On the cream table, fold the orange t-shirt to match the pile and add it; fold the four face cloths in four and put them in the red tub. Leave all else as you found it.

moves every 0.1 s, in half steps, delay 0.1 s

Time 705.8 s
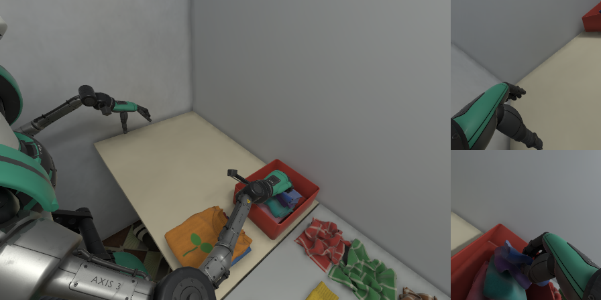C539 R557644380536588532566452558007t512539623i522560625m504562625r488558622l473558609e490596275 L414633450516598514426521436096t515510624i521396625m504396625r488395622l472397603e318620390

R478500482491500509500
R479502484491500509500
R481504485494500510500r500498499
R483504484492500511500m501494498
R485504483492500511500t504515494
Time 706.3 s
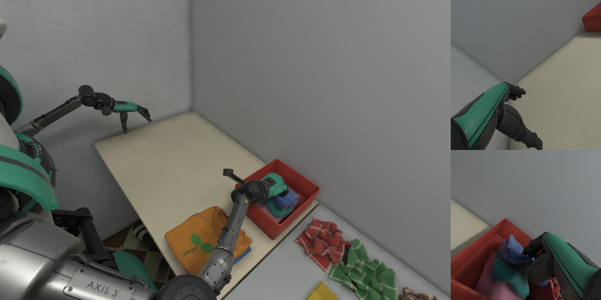C539 R552646376529592525569462561007t513538623i522560625m504561625r487557622l473558609e491593271 L414633450516598514426521436096t515510624i521396625m504396625r488395622l472397603e318620390

R484504486491500509500
R484506486491500509500i499490496
R487504491493500508500t504516494
R492502493495500507500i499490497
hold
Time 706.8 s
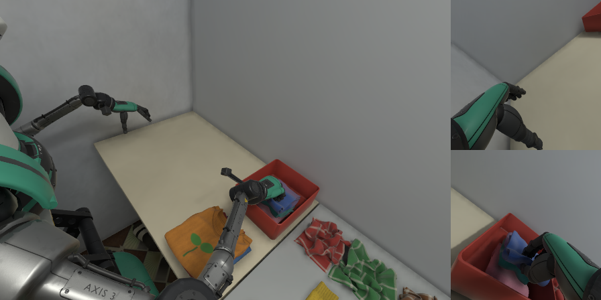C539 R548647373522596519572471563007t513538623i521559625m505561625r487557622l473558609e492590269 L414633450516598514426521436096t515510624i521396625m504396625r488395622l472397603e318620390

R499500498
Rl500499500
Rr500498500
hold
R500500500
R500504500498500501500
R501506502496500504500t504513496i499492498
R501508502493500508500t503510497i499494498m500496499
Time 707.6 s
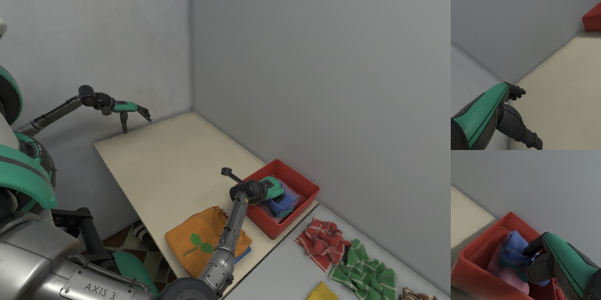C539 R548648373521596518572472564007t513538623i521559625m505561625r487556622l473557609e492590270 L414633450516598514426521436096t515510624i521396625m504396625r488395622l472397603e318620390

R501506502493500508500t503509497r500499499l500501500
R500504500493500508500t503504499i500498499m499498500r500502499l500503500
R500500500495502507500t503496501i500503500m499502500r500507499l500507500
R500500500493500508500t502494501i500504500m500503500r500508500l500507500e507488510
R500500500493500508500t502493500i500505500m500505500r500507500l500508500
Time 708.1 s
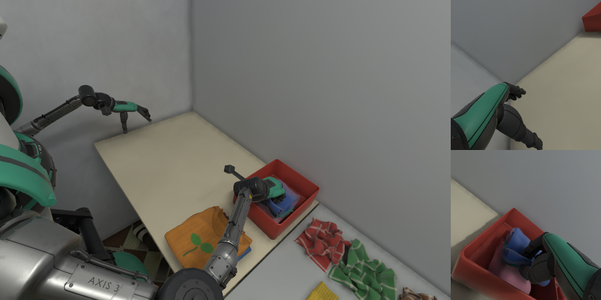C539 R548649373514598513574481565013t514534624i521561625m504562625r487560621l473561609e494589273 L414633450516598514426521436096t515510624i521396625m504396625r488395622l472397603e318621390

R500496500494500505500t501494500i500504500
R497496499496500504500i500503500m500503500r500503500l500504500
R497494499496500504500t500499500m500501500
R499486498t500499500i500501500m500501500l500502500
R497474499499500503500l500501500
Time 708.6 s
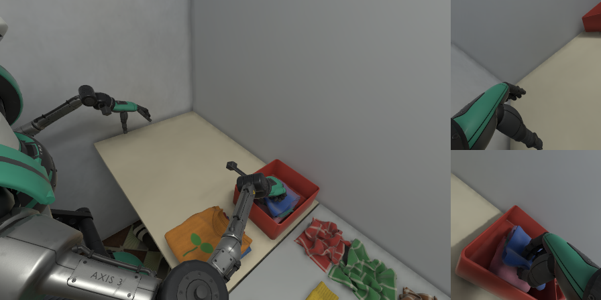C539 R548648372509599508574488566024t515527624i521566625m504566625r487567622l473569609e495587274 L414633450516598514426521436096t515510624i521396625m504396625r488395622l472397603e318621390

R498464496t500499500i500501500m500502500r500502500l500502500
R496458497498500501500i500501500l500501500
R495456494t500497500i500503500m500503500r501503500l500503500
R489454496500500500500
R482454495502500499500t500495500i500505500m500505500r500505500l500505500
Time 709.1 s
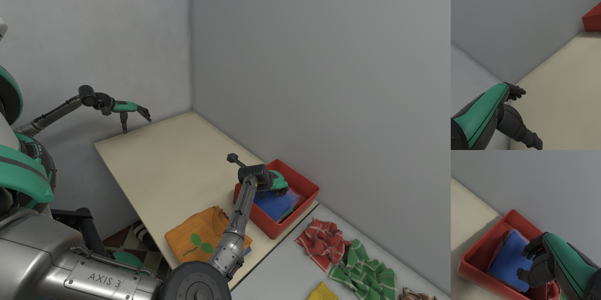C539 R547639371509599507575489566029t515525624i521569625m504569625r488569622l473571609e495584272 L414633450516598514426521436096t515510624i521396625m504396625r488395622l472397603e318621390

R475454495504500498500t500496500
R469454495503500496500t500496500i500504500m500504500r500504500l500504500
R466456495503500496500t500495500i500505500m500504500r500505500l500505500
R462462496503500496500m500504500
R460470495t500494500i500506500m500506500r500506500l500506500e499484480
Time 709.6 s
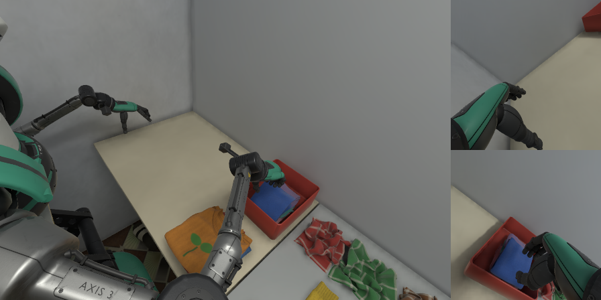C539 R540628370512599510574485565042t515519624i521575625m504575625r488576622l472578609e495581266 L414633450516598514426521436096t515510624i521396625m504396625r488395622l472397603e318621390

R454480498502500499500t500496500i500503500m500503500r500503500l500503500
R452484497t500493500i500506500m500506500r500506500l500504500
R442490500t500496500i500503500m500503500r500503500l500503500
R434492502t500493500i500507500m500507500r500507500l501505500
R426494503500500500500t500497500i500503500m500503500r500503500l500504500
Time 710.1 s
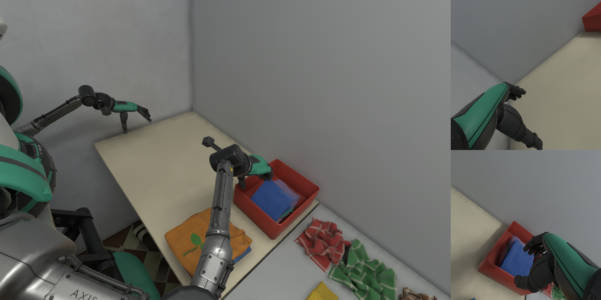C539 R527623370513599511574483565056t515511624i521582625m504582625r487583622l472585609e495579263 L414633450516598514426521436096t515510624i521396625m504396625r488395622l472397603e318621390

R419494504t500493500i500508500m500508500r500508500l500507499
R414494507t500497500i500503500m500503500r500503500l500503499
R411494509t500492500i500508500m500508500r500508500l500506498
R412496508500500500500t500496500i500503500m500503500r500503500l500503499
R412496508t500492500i500508500m500508500r500508500l500506498e503510523
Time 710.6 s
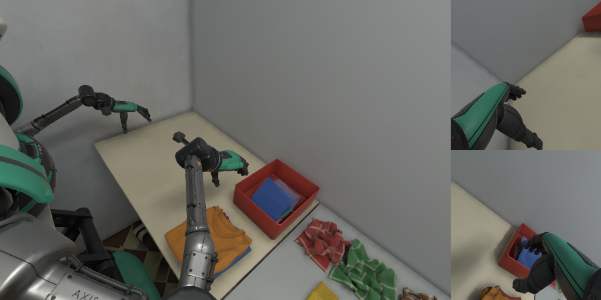C539 R506622371513598511574482565074t515503625i521591626m504591626r487592622l472593608e494582265 L414633450516598514426521436096t515510624i521396625m504396625r488395622l472397603e318621390

R416496506t500496500i500503500m500504500r500503500l500503499
R423496507t501492500i500508500m500508500r500508500l500506497
R432500507t501496500i500504500m500504500r500504500l500504498
R443498506t500494499i500505499m500506499r500506500l500505497
R453498505i500503499r500504500
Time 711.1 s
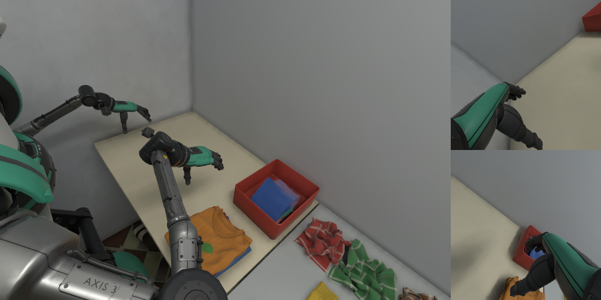C539 R487621373514598511574482565091t515494625i521600626m504600626r487600622l472600605e495586272 L414633450516598514426521436096t515510624i521396625m504396625r488395622l472397603e318620390

R468498503m500503500
R483500502
R494500501t500499500
hold
hold
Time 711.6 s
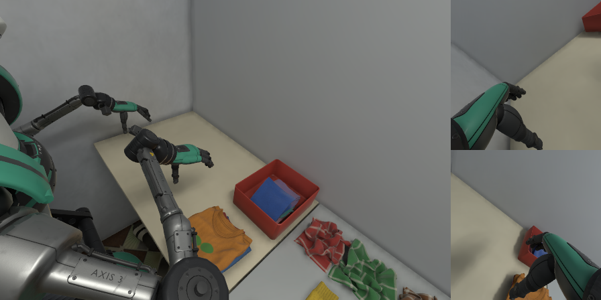C539 R482621373514598511574482565096t515490624i521604625m504604625r487604622l472602603e494587275 L414633450516598514426521436096t515510624i521396625m504396625r488395622l472397603e318620390

hold
hold
hold
hold
hold
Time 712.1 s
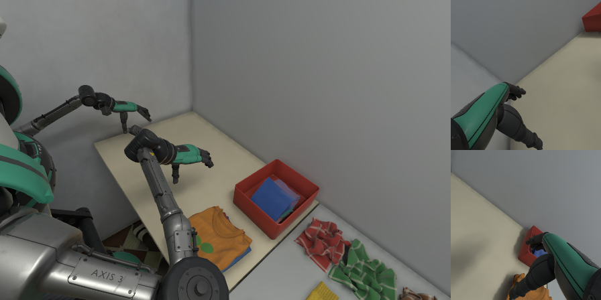C539 R482621373513598511574483565096t515490624i521604625m504604625r487604622l472602603e494587275 L414633450516598514426521436096t515510624i521396625m504396625r488395622l472397603e318620390

hold
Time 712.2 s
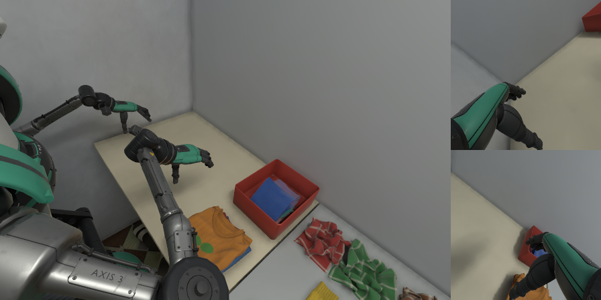C539 R482621373513598511574483565096t515490624i521604625m504604625r487604622l472602603e494587275 L414633450516598514426521436096t515510624i521396625m504396625r488395622l472397603e318620390

hold
hold
hold
hold
hold
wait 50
done
